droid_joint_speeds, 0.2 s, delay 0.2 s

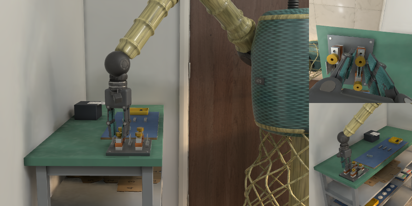R joints 130 -16 12 85 2 -44 144, 808 46 74, -1 0 -100, 82 -57 -1, 33. Torso joints 635. Camera 1219 1398 394, -37 -92 -16, -93 37 0

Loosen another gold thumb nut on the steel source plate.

[0.23, -0.03, 0.19, 0.37, -0.03, 0.17, 0.62, 0.71, 0.002]
